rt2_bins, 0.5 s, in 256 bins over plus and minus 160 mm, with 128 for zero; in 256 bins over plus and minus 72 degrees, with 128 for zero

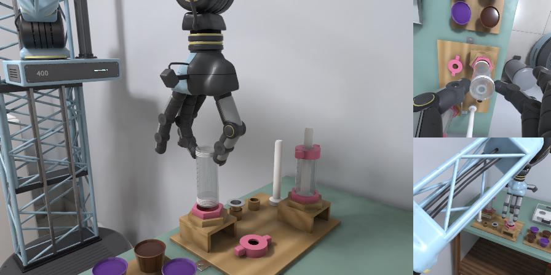R 914 -28 989, -1 0 -100, -100 -8 1, 35, tips 0 -30 175, 30 94 176, 0 28 177, -30 94 176. Camera 1332 -430 1164, -70 67 -25, 70 72 -1

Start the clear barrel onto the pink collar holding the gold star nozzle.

0 127 128 119 128 128 128 220 128 128 128 128 128 128 128 128 128 128 128 128
